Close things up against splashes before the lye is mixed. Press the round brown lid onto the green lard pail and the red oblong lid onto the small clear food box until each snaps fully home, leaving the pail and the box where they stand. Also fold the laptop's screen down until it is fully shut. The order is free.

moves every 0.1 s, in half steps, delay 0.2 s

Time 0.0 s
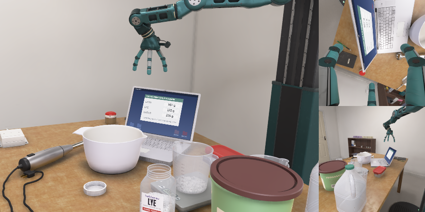C514 R494552638500600500414500450148t500416653i573542653m427542653e541474619

hold
Rt500508503i497498502m503498502
Rt500538510i483490507m517490507
Rt500571507i464479510m536479510
Rt500593489i453473508m547473508
Rt500581475i457475502m543475502
Rt500548478i473484499m527484499
Ri494497500m506497500
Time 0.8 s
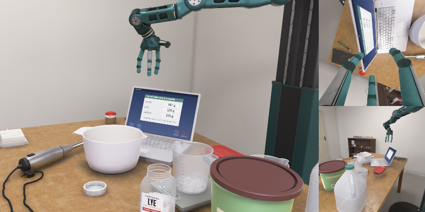C514 R494552638500600500414500450062t500483661i544525662m456525662e541474619

Rt500505496i499500500m501500500
Rt500498501i495497492m504497492
Rt500481510i492495474m508495474
Rt500475512i497498456m503498456
Rt500475510i504502460m496502460
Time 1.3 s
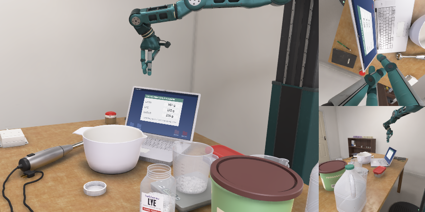C514 R494552638500600500414500450036t500531639i521512662m479512662e541474619

Rt500480509i505503473m495503473
Rt500487506i502501491m498501491
Rt500495502i502501496m498501496
hold
R490502490501502504500
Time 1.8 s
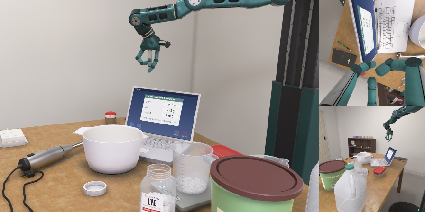C514 R494552638500600500414500450010t500503651i516509615m484509615e541474619

R474506473502504512500
R459510451504504518500
R446508436505506524500
R439510421504510528500
R433508412502512532500
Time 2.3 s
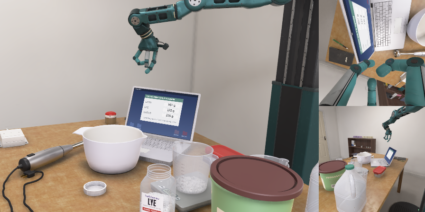C514 R490553633493600501413495452009t500500652i517510612m483510612e541475616

R439508410500512531500e503508453
R448504415498512529500e499504453
R452500416495512527500e506532458
R455500409493514528500e511544455
R459502400491514528500e508530451
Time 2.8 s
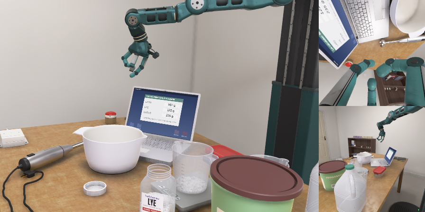C514 R474555612469595505412473460009t500500652i517510612m483510612e541479604

R461496392490516529500e506512448
R467494388487518527500e508510447
R475494387485518526500
R481492388484518524500
R489492388482518520500
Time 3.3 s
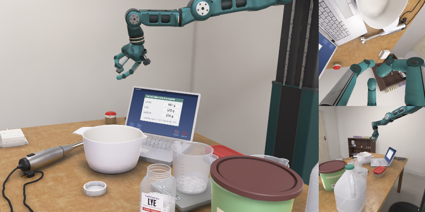C514 R464554586448585504417450475009t500500652i517510612m483510612e544486591

R495490387479520519500
R501492385477520517500
R507492384477520515500
R515490385474518513500
R521492385474518511500
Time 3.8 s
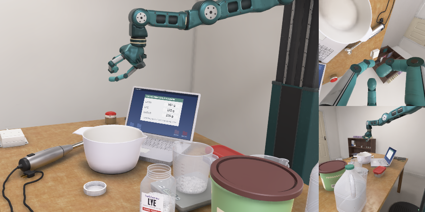C514 R462552557434575501425434499009t500500652i517510612m483510612e548489578

R531494390473520508500
R535492391473520506500
R542494394472518504500
R546494395471518500500
R551494398471516498500
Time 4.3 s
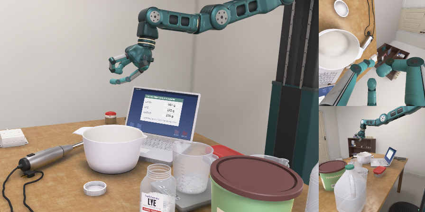C514 R468550528428569498433431528009t500500652i517510612m483510612e555494567

R555494401471516496500
R562498406470516494500
R565496407472516491500
R569498410471514490500
R572494412471514488500
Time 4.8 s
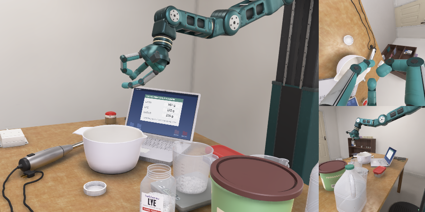C514 R482548502429570491438443554009t500500652i517510612m483510612e564499557

R577498415472512485500
R579496418474512483500
R582496422476510480500
R585496426476510480500
R588496429475510479500
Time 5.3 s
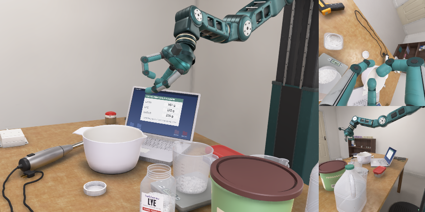C514 R502548480436575483440466573009t500500652i517510612m483510612e573503550

R590496431477510478500
R591494435477508476500
R593494438479506476500
R596494442480506473500
R599492443480506473500
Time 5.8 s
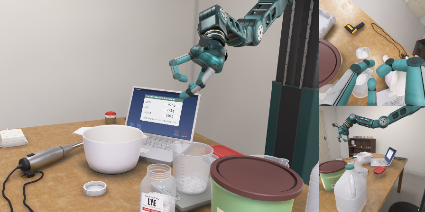C514 R525547461450582472443493582009t500500652i517510612m483510612e582507545

R600492449482504473500
R601490453482504473500
R597486456484502473500
R594488460486502472500
R581488467489500476500
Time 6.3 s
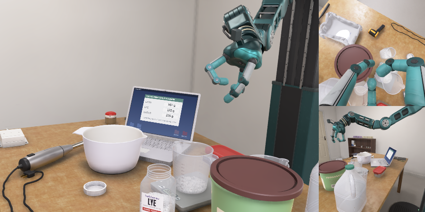C514 R551545447468586460449520584009t500500652i517510612m483510612e591510542

R563492477490500480500
R534494489
hold
hold
hold
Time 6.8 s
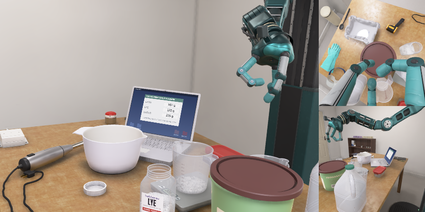C514 R569542440484587453455536582009t500500652i517510612m483510612e597512541

hold
hold
R500504500
R500514500e500514500
R500528500e500528500
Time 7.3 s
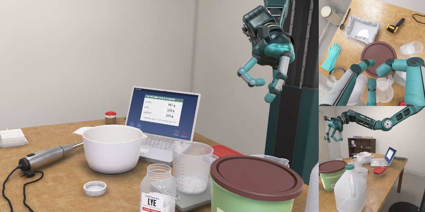C514 R570542440484587453455536582009t500500652i517510612m483510612e597512541

R500542500e500540500
R500550500e500544500
R500552500e500546500
R500550500e500546500
R500544500e500544500
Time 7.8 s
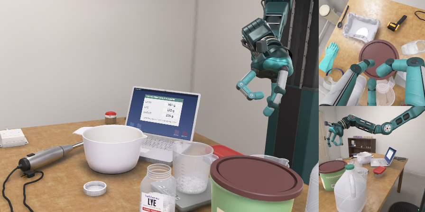C514 R570552440484587453455536582009t500500652i517510612m483510612e597520541

R500542500e500544500
R500542500e500544500
R500544500e500544500
R500542500e500542500
R500542500e500542500
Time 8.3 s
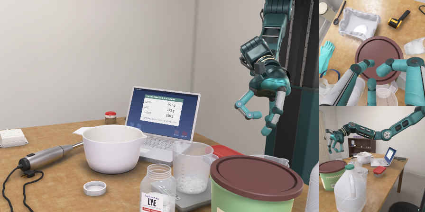C514 R570563440484587453455536582009t500500652i517510612m483510612e597531541

R500542502e500542500
R500540502e500542500
R500538500e500540500
R500534500e500540498
R500524500e500534498
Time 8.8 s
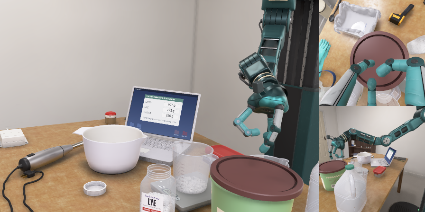C514 R570574440484587453455536582009t500500652i517510612m483510612e597542541

Re500518498
hold
hold
hold
hold
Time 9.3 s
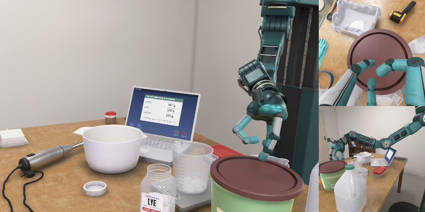C514 R570578440484587453455536582009t500500652i517510612m483510612e597548541

R500506498
R497518496
R495532495
R495540495
R497540495
R497538496
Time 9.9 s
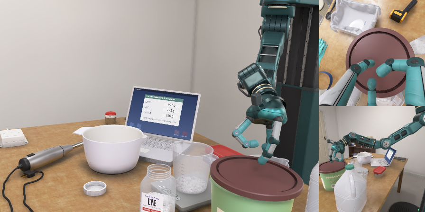C514 R570580440484587453455536582009t500500652i517510612m483510612e597548541

R500536500
R498538502
R498546502
R500552502
R500556502t500499502
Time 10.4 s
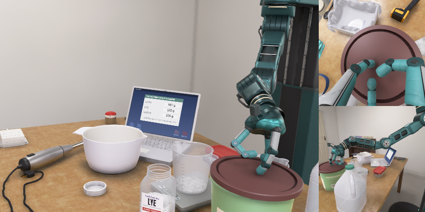C514 R569587438484585451455538581010t500501651i517510612m483510612e597547541

R499560504
hold
R495560507t500497503
R491560508
R487560509
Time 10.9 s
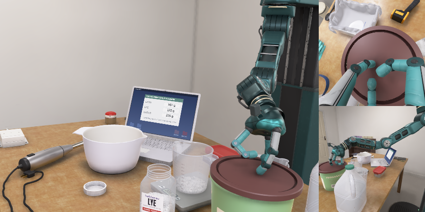C514 R569587438483584449455539580010t500501651i517510612m483510612e597548541

R486560509t500498503
R484560509
R480560510
R477562509
R475562507t500502500
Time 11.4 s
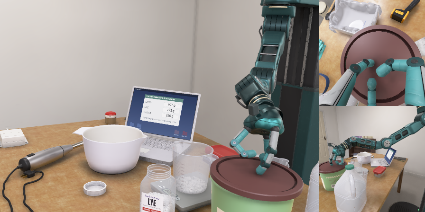C514 R569587439484584449455540580011t500498653i517510612m483510612e596548541

R473562508t500504500
R471560510t500505499
R471560510t500507498
R471562508t500510496
R471560506t500512495
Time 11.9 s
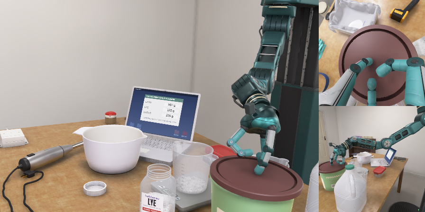C514 R567587441485584448454540579014t500493657i517510612m483510612e595549542

R471560508t500514494
R475560507t500515493
R481548506t500509496
R481548508t500509495
Rt500510494
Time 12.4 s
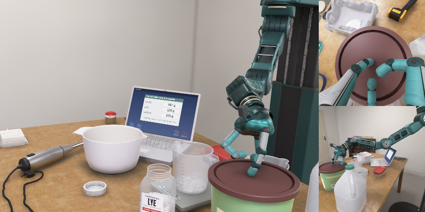C514 R564588442486585449455540580012t500496656i517510612m483510612e593549543

hold
Rt500513493
R483540508t500515492
R485514515509498502500t500516491
R486482529509492502500t500517490
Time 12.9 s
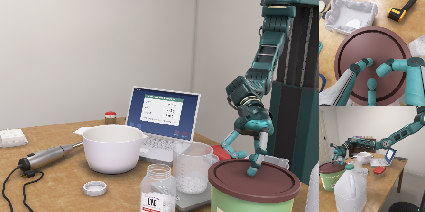C514 R564589442485585449454540580013t500495655i517510612m483510612e593549543

R488448549509488502500t500514491
R489424566505490503500t500500499
R487440588502494500500t500491505
R482468602503498495500t500490507
R475494605502502489500t500493505
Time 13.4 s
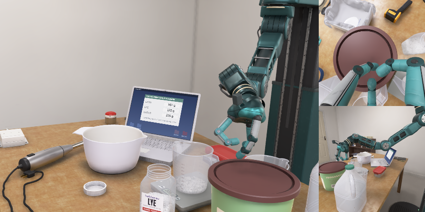C514 R560580451486587452449536578017t500511646i517510612m483510612e591553548

R471508606502504487500
R476514611499506486500
R482510614499506486500t500499500
R493508614499506486500
R500508612498506488500
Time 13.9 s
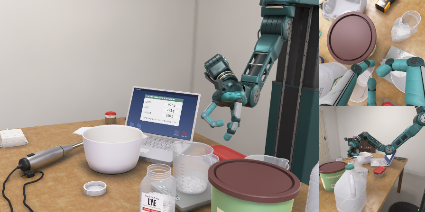C514 R555578477492587452453540579010t500501652i517510612m483510612e589565563

R508508611498506488500
R515506611500506488500
R524502609500506490500
R532502608500504492500
R540510604503504495500
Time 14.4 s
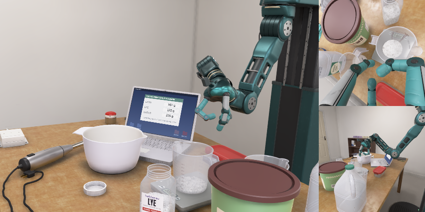C514 R555579505499586450462546580009t500500652i517510612m483510612e592575581

R543520601506504499500
R546532595511506502500
R547544588518506507500
R541558579523506514500
R535566570528504517500
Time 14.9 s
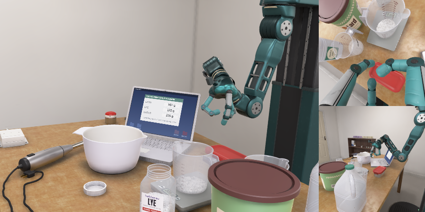C514 R563582528499587451466546582009t500500652i517510612m483510612e604583596

R524564556528502517500
R515556544526498515500
R509542533521498512500
R507530523516498509500
R502516512
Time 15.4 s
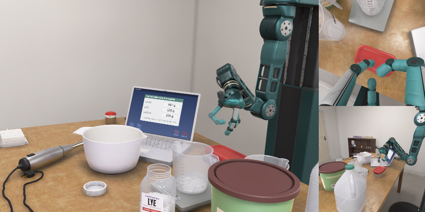C514 R571598548485595471464522591009t500500652i517510612m483510612e621586604

hold
R500500500
hold
R502504498
R503524495
R504544491
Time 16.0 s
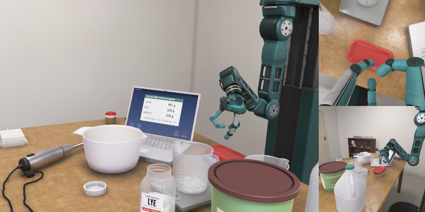C514 R572602551481596477463514592009t500500652i517510612m483510612e624586606

R506554491
R504554491
R503550495
R500544498
R500538500
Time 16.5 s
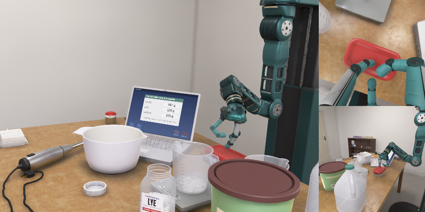C514 R573612549482596478463514592009t500500652i517510612m483510612e629586608

R499538504
R499538506t500498502
hold
R498534509t500495505
Rt500494506
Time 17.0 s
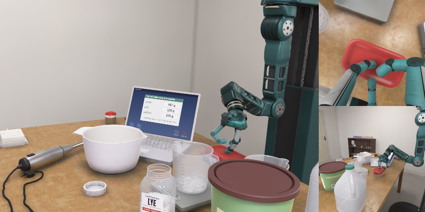C514 R573616548480595475462516591012t500504649i517510612m483510612e631586610

R498532511
R498532511505500497500t500494506
Rt500493506
Rt500492507
Rt500491507
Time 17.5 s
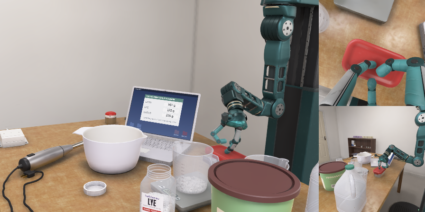C514 R573616548480595475462515591012t500504650i517510612m483510612e631586610

R498534509t500490507
R495528507503502495500
R492506502498506490500t500489506
R489476494493508485500t500489506
R483440485484510483500
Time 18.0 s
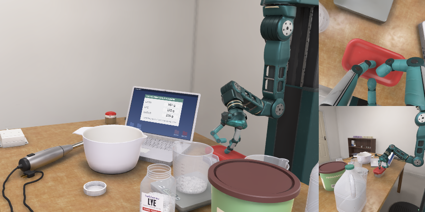C514 R573616548480595475463516591011t500503652i517510612m483510612e631586610

R480412482476512480500t500500499
R479408488471512477500t500506496
R480412494470512475500
R480410500470510475500t500504498
R479404506469506476500t500502499
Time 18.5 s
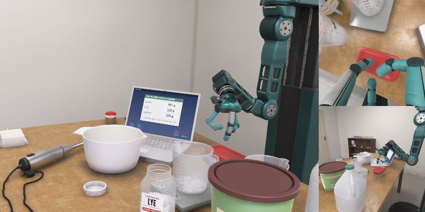C514 R569598545494591460476537590011t500497654i517510612m483510612e622586605

R479398519469504478500
R481398535471504477500
R478404553476504480500
R474414571480508482500
R466428583487514484500
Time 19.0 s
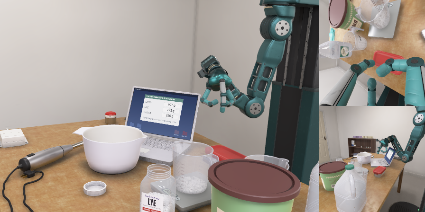C514 R564573549509578438491563577009t500500653i517510612m483510612e607584604

R458444592491520487500
R451462598496526489500
R449476602498532490500
R447488603500536492500
R448496605500538492500
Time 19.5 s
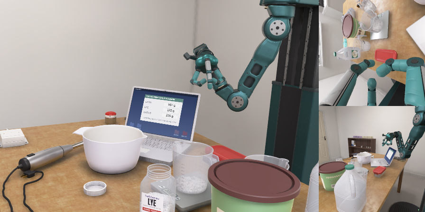C514 R554557571507570429511570570009t500500653i517510612m483510612e594580613

R452500606500540492500
R459502608500540492500
R468502613501540494500
R477500615501540494500
R485500615500540492500
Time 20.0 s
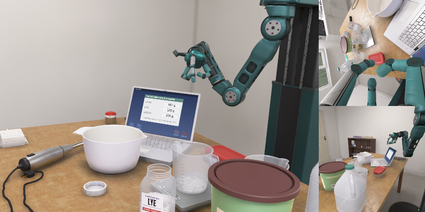C514 R541556598488570429539569561009t500500653i517510612m483510612e592577625

R489504617498540490500
R493512614496538489500
R496522611493536485500
R498536600488534482500
R496550591486532480500
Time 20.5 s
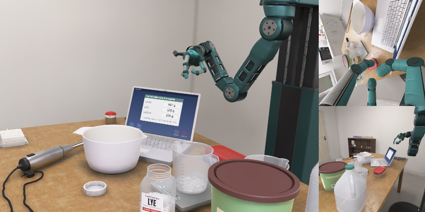C514 R537557625472570434560566544009t500500653i517510612m483510612e596575637

R496560572486526480500
R497562554486520480500
R499556533488514482500
R500546520491508486500
R500526508
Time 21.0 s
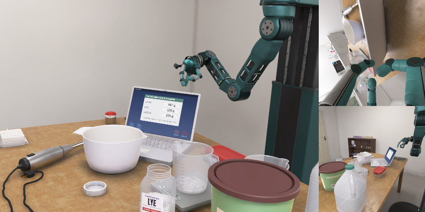C514 R536569646467567433579558519009t500500653i517510612m483510612e601575642

R500510502500502498500
hold
hold
R494518489500498502500
R487540476499496504500
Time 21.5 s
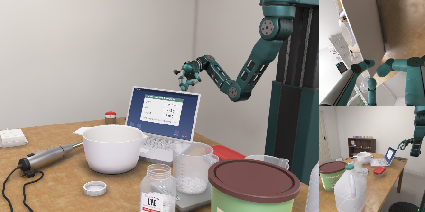C514 R536575649468566432583554513009t500500653i517510612m483510612e602575641

R481558459499494506500
R479558449502492508500
R475532438509486513500
R470496435515482515500
R470476435520478516500
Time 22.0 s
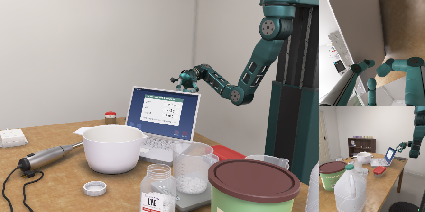C514 R532586640469565430580557518009t500500653i517510612m483510612e603578635

R470474435519478514500
R470478433521478514500t500497501
R470482431523478514500t500496502
R469486427525476511500t500495502
R468490425525476511500
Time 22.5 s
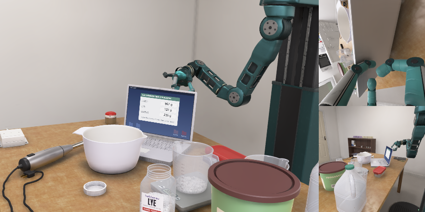C514 R525582624472572437566562542011t500503651i517510612m483510612e599579630

R466498421524476509500t500495503
R463506418524478507500t500495503
R460518412524478505500
R459528410523480503500
R460540414519486502500
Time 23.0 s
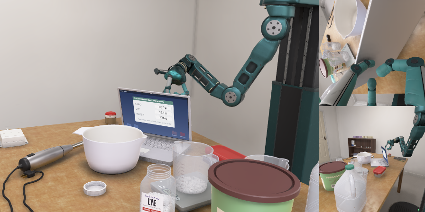C514 R517581606477583449550555566010t500501652i517510612m483510612e591577624

R463548420515492501500t500496502
R464558426510496500500t500496502
R468566431508498498500
R472574441505502497500
R475576448505504497500
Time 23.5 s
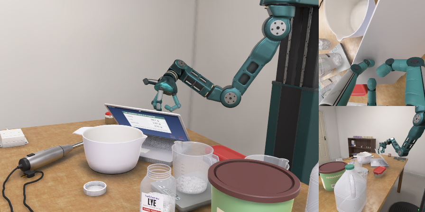C514 R508592587481589458543546578010t500500653i517510612m483510612e586576614

R481574459505506495500
R485570468503508495500t500498500
R489564478504508497500t500499500
R492560481504508497500
R495554487502508498500t500501500
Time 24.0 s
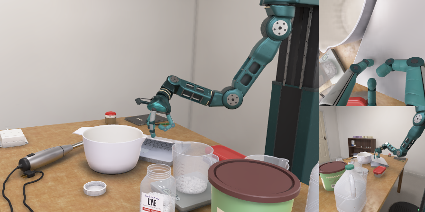C514 R502612574484592463548540578011t500497653i517510612m483510612e585576608

R496552491500510498500
R499550494496514499500
R499546496496514499500t500501499
R502528498498510500500t500501499
R502528502t500500501
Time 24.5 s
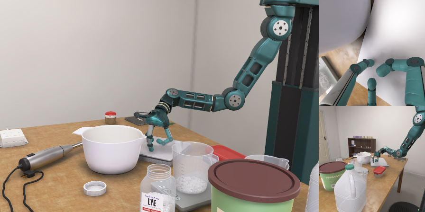C514 R501625571482592464556540573010t500500652i517510612m483510612e587577606

hold
hold
R502498502502494498500
R504468501502490500500
R504430497501486504500
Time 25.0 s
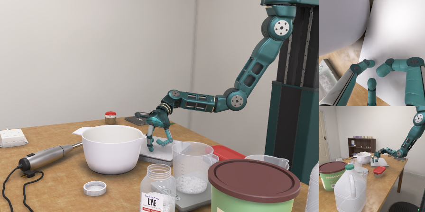C514 R501625571480591464557541571009t500500652i517510612m483510612e588578606

R508402500501484506500
R521396504502480508500
R528400507502480508500
R535408509502480508500
R539414512501480506500
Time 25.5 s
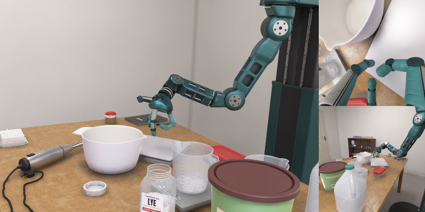C514 R503608571481591463547542578010t500500653i517510612m483510612e587577606

R544426514503480505500
R544436514505484505500
R539452510505488505500
R529466510505490503500
R516484507
